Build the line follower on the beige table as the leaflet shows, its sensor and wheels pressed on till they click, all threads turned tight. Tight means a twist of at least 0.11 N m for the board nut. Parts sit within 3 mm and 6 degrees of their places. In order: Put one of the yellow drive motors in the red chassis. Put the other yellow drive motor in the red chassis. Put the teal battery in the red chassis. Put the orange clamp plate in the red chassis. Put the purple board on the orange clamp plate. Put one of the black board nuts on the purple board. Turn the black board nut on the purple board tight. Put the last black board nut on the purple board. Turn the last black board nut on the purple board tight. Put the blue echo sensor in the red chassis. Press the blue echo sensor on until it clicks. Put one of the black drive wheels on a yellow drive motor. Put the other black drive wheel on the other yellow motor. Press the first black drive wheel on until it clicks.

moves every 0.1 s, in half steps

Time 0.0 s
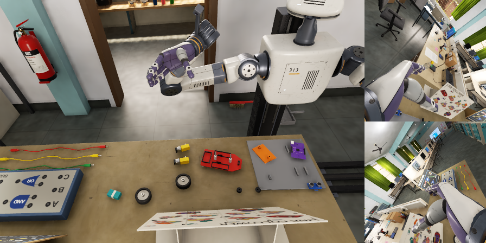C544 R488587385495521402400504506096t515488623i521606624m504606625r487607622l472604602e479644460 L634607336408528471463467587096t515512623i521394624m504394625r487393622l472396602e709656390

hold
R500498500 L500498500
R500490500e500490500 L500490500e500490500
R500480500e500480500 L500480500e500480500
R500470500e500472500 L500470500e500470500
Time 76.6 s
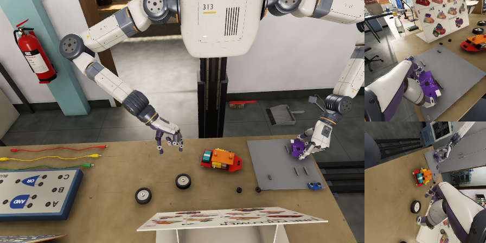C544 R480667383503588452599505515039t515510624i515584626m506544574r490540566l479539559e396594449 L609686394454588510522500598054t515500625i515406626m506456563r490459557l479459552e670584454

L478466501500484500500
L479482500500486500500t500486501i501513501r499499499l500499499
L481488499500488500500t500489501i501511501
L482488496498488501500t500491501i501509501r500499499
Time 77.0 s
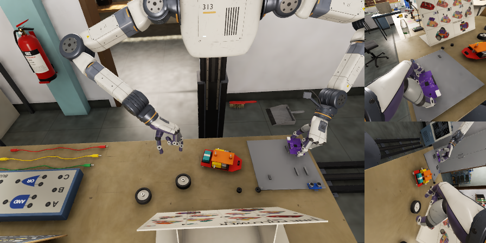C544 R480667384503588452599505515039t515510624i515584626m506544574r490540566l479539559e396594449 L605682394453588506513500599054t515500624i515406626m506455563r490458556l478458551e671585461

L483488498500486500500i500508501r500499499
L481488499500486500500t500490501i500509501
L481486499500486500500t500489501i500510501
L481488499500486500500t500488501i500512501
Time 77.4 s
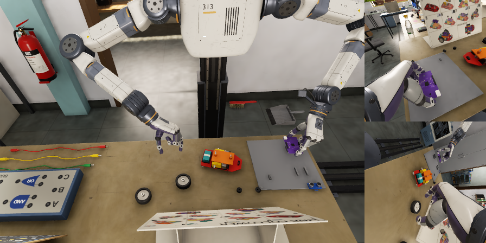C544 R480667384503588452599505515039t515510624i515584626m506544574r490540566l479539559e396594449 L601680394453588502503500600054t515500625i515406626m506455563r490457556l478458551e670589466

L478488498500484500500t501486501i501514501
L451482495500472500500t501485501
L416476494500456500500
L389472494498446501500i500514501
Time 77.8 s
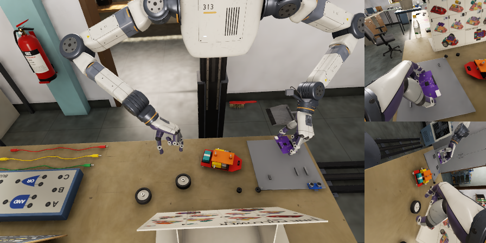C544 R480667383503588452599505515039t515510624i515584626m506544574r490540566l479539559e396594449 L590676392453588492481499598054t515500625i516406626m506455563r490457556l478458551e665601475

L381474493497444499500e366680564
L380480492499444498500i500515501e336670542
L379486490500446500500
L379490488500446500500
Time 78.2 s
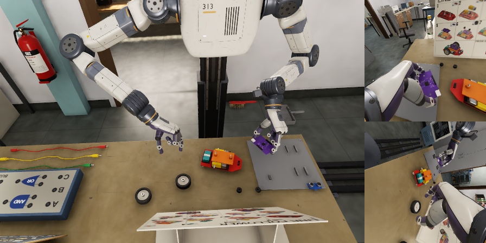C544 R480667384503588452599505515039t515510624i515584626m506544574r490540566l479539559e396594449 L568673390460588474447500585054t515500625i515406626m506455563r490457556l478458551e635634485

L377494489500446500500e293598495
L375496490502444499500e319568460
L375498490500440500500e342546428
L387502490500438500500e346526431
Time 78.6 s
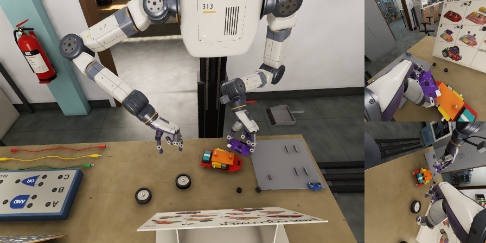C544 R480667384503588452599505515039t515510624i515584626m506544574r490540566l479539559e396594449 L544672387473588461418500557054t515500625i515406626m506455563r490457556l478458551e598649479

L399508493500438500500e359512433
L426514496500450500500e399502440
L455520498500466500500e447498447
L483518498501482502500e482498469
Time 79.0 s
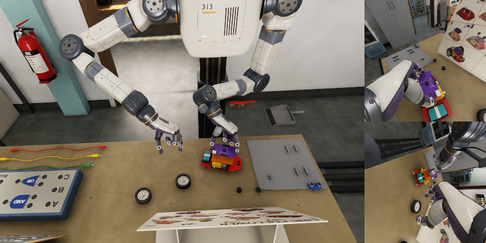C544 R480667384503588452599505515039t515510624i515584626m506544574r490540566l479539559e396594449 L531675386486588454404500529054t515500625i515406626m506455563r490457556l478458551e577651467

L497510499503494501500
hold
hold
hold
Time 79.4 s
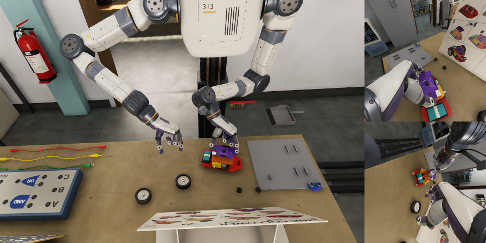C544 R480667384503588452599505515039t515510624i515584626m506544574r490540566l479539559e396594449 L531675386487588455404500528054t515500625i515406626m506455563r490457556l478458551e577651465

R500500500 L499504498498502501500
L499508498e513502490
L499508498496500500500e518502483
L499506498e517502481
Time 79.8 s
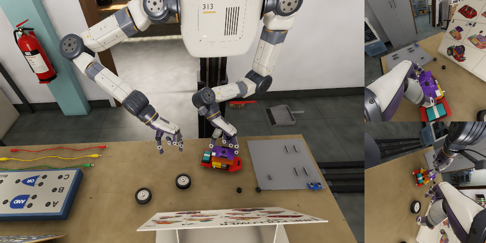C544 R480667384503588452599505515039t515510624i515584626m506544574r490540566l479539559e396594449 L531676386486587453404500529054t515500625i515406626m506455563r490457556l478458551e579651464

hold
L498502501500502500500
hold
hold
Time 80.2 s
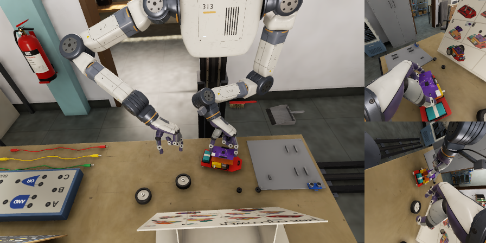C544 R480667384503588452599505515039t515510624i515584626m506544574r490540566l479539559e396594449 L531677386486587453404500529054t515500625i515406626m506455563r490457556l478458551e580651462

hold
hold
L502500499500498500500e502500492
L499500498502498499500e505500484
L499504498e507500480
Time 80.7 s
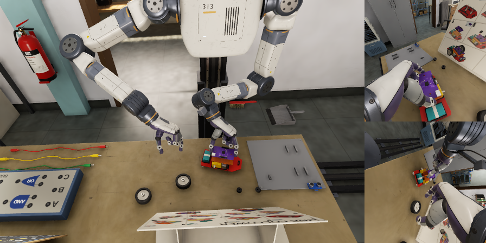C544 R480667384503588452599505515039t515510624i515584626m506544574r490540566l479539559e396594449 L531677386486587453404500529054t515500625i515406626m506455563r490457556l478458551e580651461

L500510500e507500484
L500512500e508500491
L500512500
L500510500
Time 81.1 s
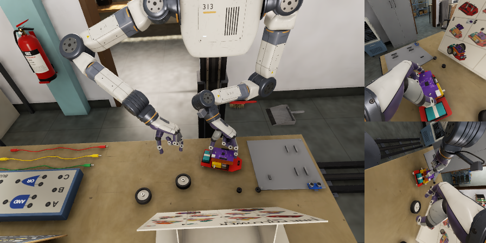C544 R480667384503588452599505515039t515510624i515584626m506544574r490540566l479539559e396594449 L531679386487588454404500529054t515500625i515406626m506455563r490457556l478458551e581651459

L500508500
hold
L500502500
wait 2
Lt501490501i501510501
Lt500498500i500502500
Lt500502500i500498500
Lt500503500i500496500
Lt500506500i500495500m500500501r500500501l500500501
Li500495500m500501505r500500503l500502504
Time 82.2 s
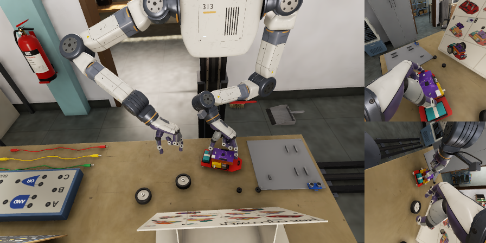C544 R480667384503588452599505515039t515510624i515584626m506544574r490540566l479539559e396594449 L531680386487588454404500529060t515504625i515402625m506455563r490457556l478458551e582651459

Lt500504500m500502507r500503505l500501503
Lm500502508r500502506l501502505
Lm500500506r500501503l500500503
Lm500499504r500500502l500500503
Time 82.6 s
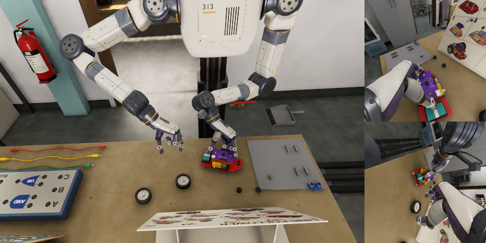C544 R480667384503588452599505515039t515510624i515584626m506544574r490540566l479539559e396594449 L531680386487588454404500529064t515508624i515400626m506457572r490460562l478460556e582651459

Lr500500502l500500502
L500498500m500500502
L500492500500502500500m500500501r500500502l501500501
L502476499503508501500r500500502l501500501
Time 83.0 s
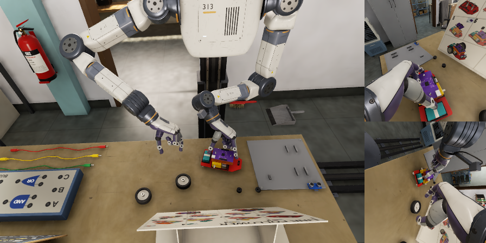C544 R480667384503588452599505515039t515510624i515584626m506544574r490540566l479539559e396594449 L531679386486588454404500529064t515508624i515400626m506457574r490460564l478460558e582651459

L506464494506520499500r500500502
L511460482511538496500
L512466473514554492500r500500501l500501501e562496460
L515474462514562492500e572492448
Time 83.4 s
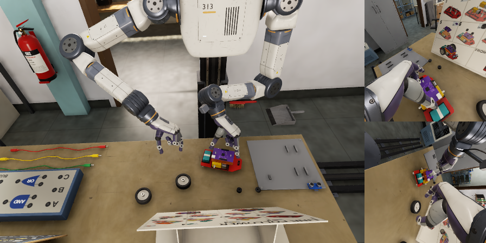C544 R480667384503588452599505515039t515510624i515584626m506544574r490540566l479539559e396594449 L532673383479591464413500550064t515508624i515400626m506457574r490460566l479460559e589651455

L515480457513564490500e574486444
L517486453512562489500e571480444
L516488452511564487500e570474440
L517494449511564487500e567470439
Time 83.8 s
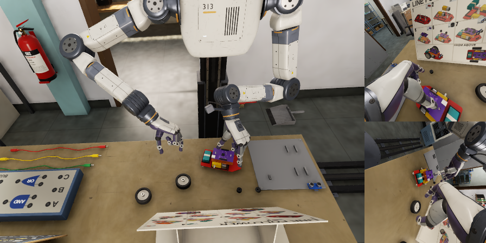C544 R480667384503588452599505515039t515510624i515584626m506544574r490540566l479539559e396594449 L535670375474595482442500582064t515508624i515400626m506457574r490460566l479461560e603647443

L516500447510564485500e562466440
L516504447507564484500e561462441
L517508449506564483500e554458442
L514512451504564482500e550456446
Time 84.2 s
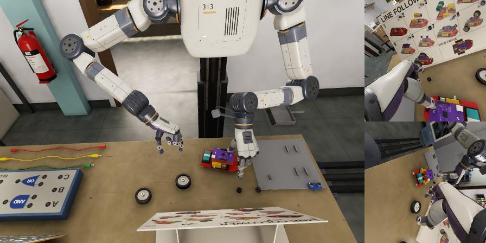C544 R480667384503588452599505515039t515510624i515584626m506544574r490540566l479539559e396594449 L538670366481598498482499598064t515508624i515400626m506457574r490460566l479461560e615640432

L515518453502564483500e545454449
L512524456500564484500
L511532462497562483500
L507538468496560484500
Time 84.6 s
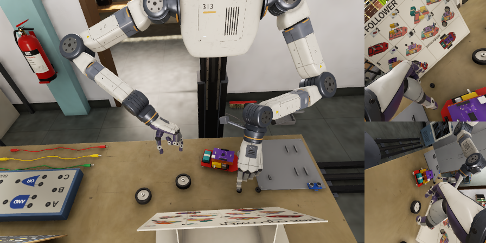C544 R480667384503588452599505515039t515510624i515584626m506544574r490540566l479539559e396594449 L541675357493600504525498597064t515508624i515400626m506457574r490460566l479461560e622632422

L506544478495552487500
L504546486495536491500
L502542495497520495500
L500524500
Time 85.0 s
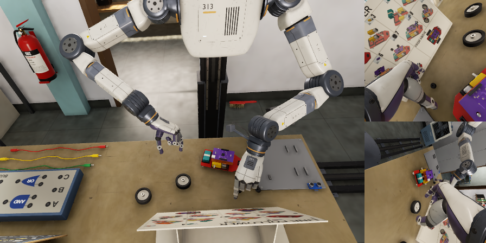C544 R480667384503588452599505515039t515510624i515584626m506544574r490540566l479539559e396594449 L542683354501600502550498587064t515508624i515400626m506457574r490460566l479461560e623629419

hold
hold
hold
L500502500t500492500i500506500
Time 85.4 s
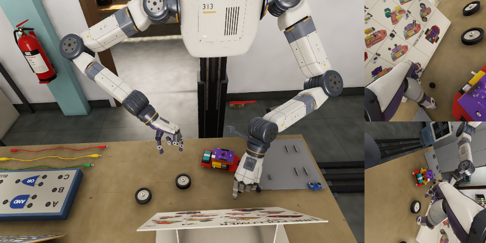C544 R480667384503588452599505515039t515510624i515584626m506544574r490540566l479539559e396594449 L542684354502600502550498586064t515508624i515400626m506457574r490460566l479461560e623629419

L500504500t500488500i500510500
L500506500
L500506500t500490499i500503498
L500506500t500489500i500506499
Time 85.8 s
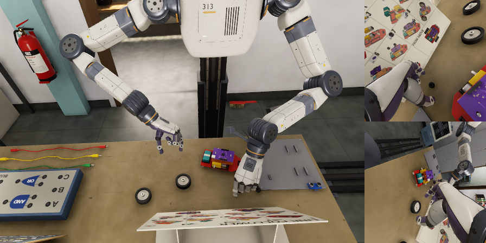C544 R480667384503588452599505515039t515510624i515584626m506544574r490540566l479539559e396594449 L542685354501600502550498586045t515493624i515410626m506457574r490460566l479461560e623629420

L500506500t500488500i500510500
L500508500t500488500i500512500
L500508500t500490500i500511500
L500508500t500501500i500501500
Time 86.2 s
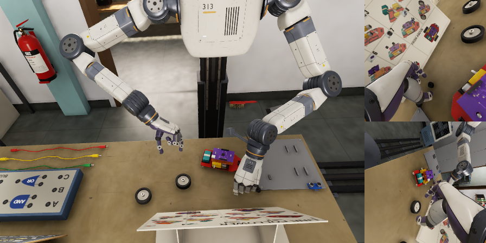C544 R480667384503588452599505515039t515510624i515584626m506544574r490540566l479539559e396594449 L542687354502600502550498586025t515480624i515424626m506457574r490460566l479461560e623629420

L500506500t500497499i500506499m500500499r500500499l500500499
L498506501t500498500i500505500m500500501r500500501l501500500
L498506501i500505500m500500501r500500501
L498508501i500502500m500500501r500500501
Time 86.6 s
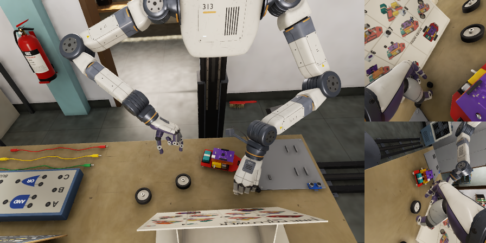C544 R480667384503588452599505515039t515510624i515584626m506544574r490540566l479539559e396594449 L542688354501600502550498586022t515479624i515428626m506457575r490460566l479461559e622630420

L500508500t501493499i501507499m500500498r500500498l500500499
L500508500t500499500i500501500m500500499r500500499l499500500
L500506500
L500508500m500500501r500500501l500500501
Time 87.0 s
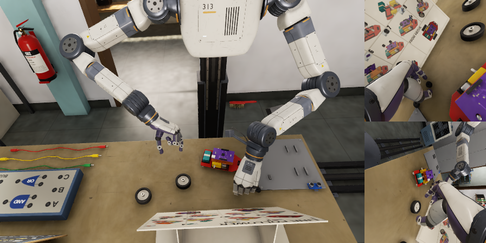C544 R480667384503588452599505515039t515510624i515584626m506544574r490540566l479539559e396594449 L542689354502600502550498586018t515477624i516430625m506457574r490460565l478461559e622630420

L500508500
L500508500t500501500
L498506501
L498506501
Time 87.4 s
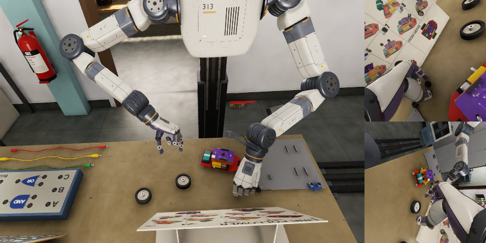C544 R480667384503588452599505515039t515510624i515584626m506544574r490540566l479539559e396594449 L542691354502600502550498586020t515478624i516429625m506457574r490460566l479461560e622631421

L500506500501500502500
L500504500
hold
hold
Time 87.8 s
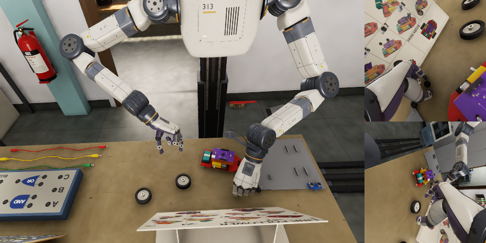C544 R480667384503588452599505515039t515510624i515584626m506544574r490540566l479539559e396594449 L542692354501600502550498586020t515478624i516429625m506457574r490460566l479461560e622631421

R504498500507512501500 Lt500494500i500506500
R512496500514528501500 Lt500498500i500502500
R521494500522544499500 Lt500493499i500507499m500500499r500500498l500500499
R527496499526554497500 Lt501489497i501511497m500500497r500500497l501500497
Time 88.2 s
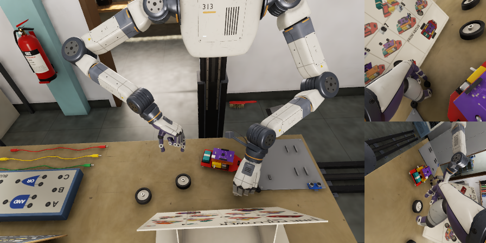C544 R483667384495592462600504495039t515510624i515584626m506544574r490540566l479539559e398597448 L542692354501600502550498586012t515473624i516434625m506457574r490460565l478461559e621631421

R534498499529560495500 Lt501487497i501513497r500500497
R538500502530562492500 Lt500499501i500502501m500500501r500500501l500500501
R540500502528562489500 Lt499504501i499497501
R542502501526562485500 Lt500499500i500502499m500500501r500499501l500500501
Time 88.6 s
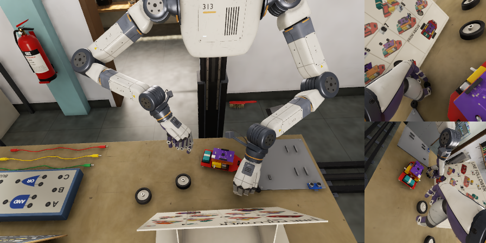C544 R489667385489598482592503460039t515510624i515584626m506544574r490540566l479539559e403607446 L542692354501600502550498586007t515469624i516438625m506457573r490460565l479461559e621631421

R543504503527562483500 Lt501489497i502511496m500500497r500500497l501500497
R543506503525562479500 L501498502i502511497r500500497l501499497
R542508506522562478500 L501480502500502500500t500493499i501506499m500500497r500500497
R543510508518562476500 L500458504500506500500i500506499m500500497r500500497l501499498
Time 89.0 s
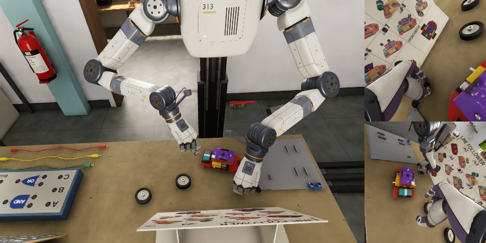C544 R498668387501600504564502423039t515510624i515584626m506544574r490540566l479539559e411618446 L542689354501600502551498586004t515467624i516440625m507457570r490460562l479460556e622631421

R542512509515562473500 L497434515500518500500t500493498i500507498m500500497l500500498e530470481
R541514507512562473500 L496424534500530500500t501492498i501509498m500500497r500500497l500500498
R539518508511562471500 L494426554499542498500t501490497i501509497m500500497r500500497l500500498
R537522509508562470500 L491436574502548499500t502489497i502511497m500500497l500499498
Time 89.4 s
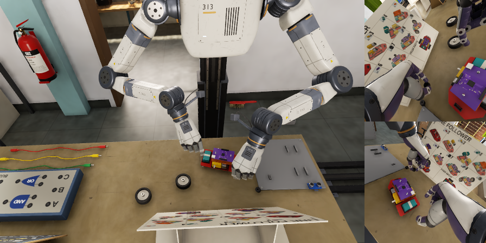C544 R507671388523597508527501404039t515510624i515584626m506544574r490540566l479539559e420630454 L541676362502600501568498573003t515467624i516441625m507457566r490460559l479460553e629624418

R534528511504562470500 L490454588502554499500i502511496m500500497r500499498l500499498
R531534510499562470500 L489470594502556499500t501488497l500499498
R526540510497560470500e576542597 L489490587502556499500t501489497m500499498
R519544510496556472500 L490502572502552499500r499499499l500499499
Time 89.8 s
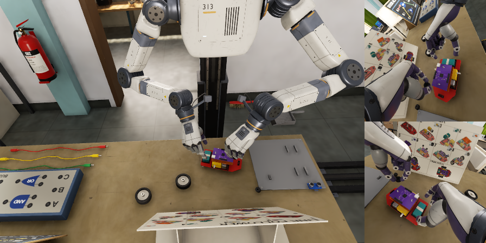C544 R514678390543590494486500401039t515510624i515584626m506544574r490540566l479539559e433640471 L539670379503600501590497544003t515467624i516441625m507456563r491459557l478459551e636619418

R513546507495540482500 L494516547501538502500i501509497m500499499
R506544503497522490500 L496524525501524502500t501490497r499499499
R504530503498508497500 L499520507i501508497r500498499
L498510501502504499500t501491497
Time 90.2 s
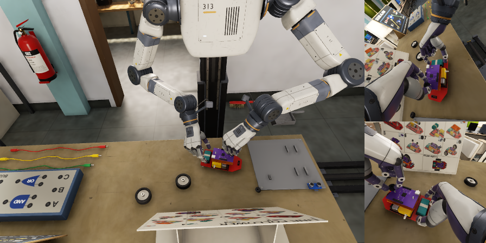C544 R515685390548587486472500404039t515510624i515584626m506544574r490540566l479539559e442643482 L538674383502600500595498530004t515467624i516441625m507455563r490457556l478458551e637618418

R500502500
Li501509497
Lt501489497i502511497
hold
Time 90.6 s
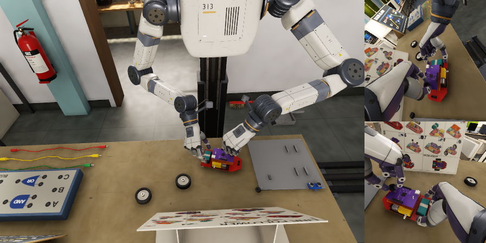C544 R515685390548587486472500404039t515510624i515584626m506544574r490540566l479539559e442643483 L538674383503600501595497530004t515467624i516441625m507455563r490457556l478458551e637618418

Li502511496
R499504498 L498500501499500503500
R499508498499502498500 L497502504498500505500t501491498i501509497
R501512497 L498502505498500505500
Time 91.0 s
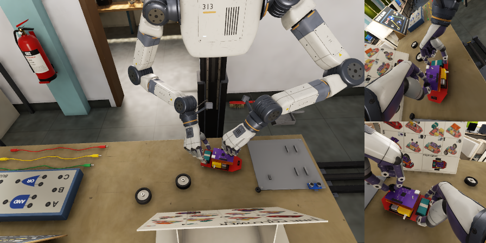C544 R515686390548586486471500404039t515510624i515584626m506544574r490540566l479539559e443643483 L538674384501600500596499530004t515467624i516441625m507455563r490457556l478458551e637618419

R502510499 L500504504498500505500t501490497
R501510497 L499502503t501491497
R499508498 Lt501493498i501507498
R499508498 Lt501494498
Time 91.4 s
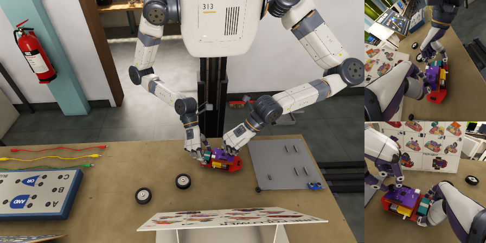C544 R515687389548586485471500404039t515510624i515584626m506544574r490540566l479539559e443643483 L538674384499600500596501530004t515467624i516441625m507455563r490457556l478458551e638618420

R500508500 Li501506498
R500512500t500504500i500498500 Li501507498r500500501
R500514500t500509500i501493500m500500498r500500498l500500499 Lm500500501
R500518500t500513499i501490499m500500497r500500497l500500497 Lt501492498i501509497
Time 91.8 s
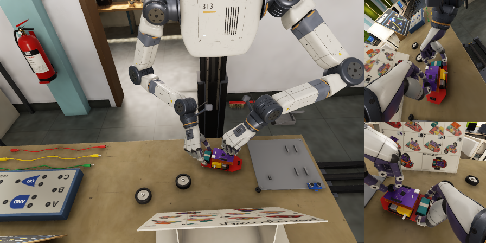C544 R515687389549586485471499404037t517512624i516582626m506544573r490540565l479539559e443643483 L538674384499600500596501530004t515467624i516441625m507455563r490457557l478458551e638618420

R501522502t499512499m500500497l501500497 Lt501491498m500499500r500500499
Rt498508499i500494499m500500497r500500497 Li501510497
Rt498507500m500500497r500500497l501501498 Lm500500499
Rt497505500i499497500m500500497l500500498
Rt497504500i499498500r500501498l500501499 Lt501492498i501508498
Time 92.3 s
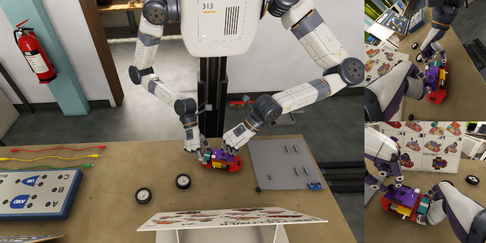C544 R515688389549586485472499404033t518514624i516580625m506544569r490540561l479540555e443643483 L538674384499600500596501530004t515467624i516441625m507455563r490457556l478458551e638618420

Rt497503500 Lt501494498i501506498m500500501
Ri499499500m500500501r500501501l500500501 Lt501495499i501504499r500501501l500500501
Rt497502500m500500502l500500502 Lt500497499i500503499m500500503r500501502l501501502
Ri499500500m500500503r500500502 Lm500501504r500501503l501501503
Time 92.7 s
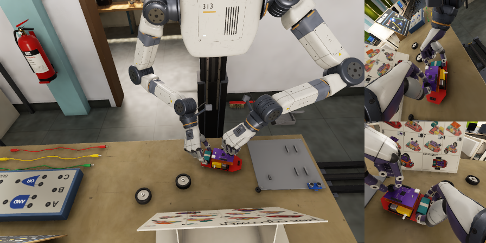C544 R515688389549586485472499404033t518514624i516580625m506544569r490541562l479540556e443643483 L537674384499600500596501530005t516468624i516440625m507455564r490458557l478458552e638618420

Rr500500502l500500502 Lt500498499i500503499r500501503l501501503
Rm500500502 L500502496m499501503r500501503
Rt497501500 Lt501496499i501504498
Rm500500501r500499501 L500502496t501493499i501507498r499500500
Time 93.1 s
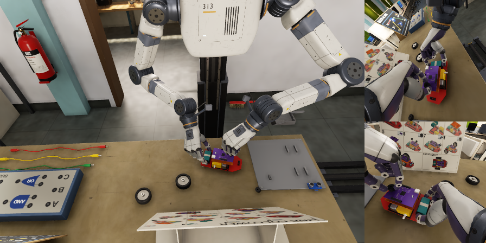C544 R515688389549586485472499404033t518514624i516580625m506544571r490541563l479540557e443643483 L537674384499600500596501530005t515468624i516441625m506457568r490459561l479460555e638618420

Rm500500501 L500500496t501490497i501509497m500499498r500499498l500500498
Rl500500501 Lt501488497i502511497m500500497
Lr500499497
Lt501490498i502510497m500500497l500499498
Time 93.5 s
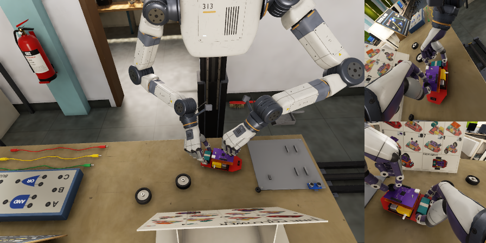C544 R515688389549586485472499404033t518514624i516579625m506544572r490540564l478540558e443643483 L537674384499600500596501530003t516467624i516441625m506456566r490458559l479460553e637618420

Lt501492498i501509497r499499498
L500502496503498501500t500494498i500506498m500499498
Rr500500501 Lt500496499i500505499m500499500
Rm500500501 L500500496t500497499i500503499m500500502r500501501l501501501
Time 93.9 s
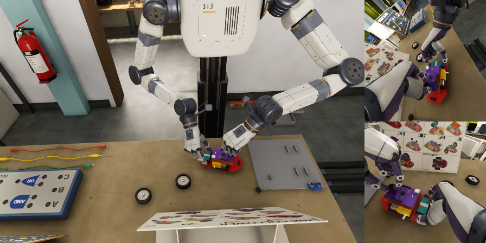C544 R515688389549586485472499404033t518514624i516579625m506544572r490540564l478540558e443643483 L537674384499600500595501530004t515467624i516441625m506456563r490457557l478459551e637618419

Lt500497499i500502499m500501504r500501503l501501503
Lt500498499i500502499m500501504r500501504
Lm500500504r500501504l500501503
Lt501496499i501505499
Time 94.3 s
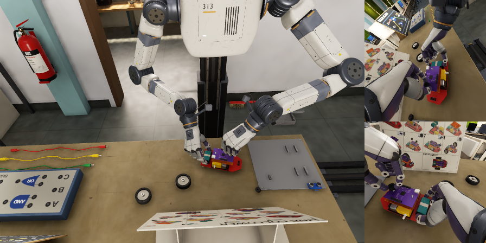C544 R515688389549586485472499404033t518514624i516579625m506544573r490540565l478540558e443643483 L537674384498600501595501530005t515468624i516440625m506456567r490458560l479460554e637618419

Lt501491498i501509497m500499500r500500499l501500500
L501502497500502500500t501488497i502512496m500500497r500499497l501499498
Lt501489497i502510496
L501504497499502498500t501491497i502509497m500500497r500499497l500499498
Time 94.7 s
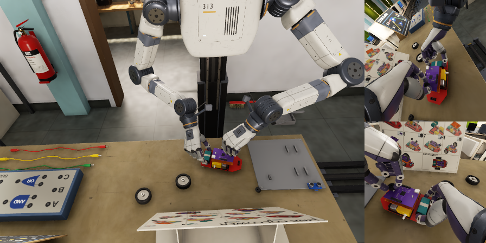C544 R515688389549586485472499404033t518514624i516579625m506544573r490540565l478540558e443643483 L537674384498600500595501530003t516467624i516442625m506456566r490458559l479459553e637618419

L500508500t501492498i501508498m500500497l500499498
L499510498t499506502i498492503m500500509r500502508l501502507
L501510497l501502507
L501506497
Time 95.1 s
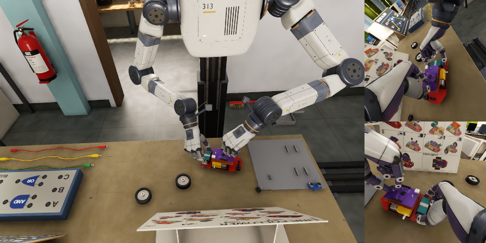C544 R515688389549586485472499404033t518514624i516579625m506544573r490540565l478540558e443643483 L537676384499600500596501529000t516465624i516442625m507457572r490460564l479461558e637619419

Lm500500502r500500502
Lm500500501l500500501
R501502497500500500500
hold
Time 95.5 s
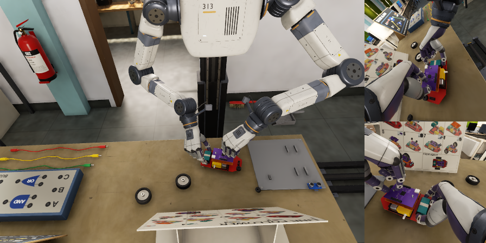C544 R515687389549586485472499404033t517513624i516580625m506544573r490540565l478540558e443643483 L537676384499600500596501529004t515467624i516440626m507456575r490460566l479461560e637619420

hold
hold
hold
L508484489500490500500t500508500i500492500
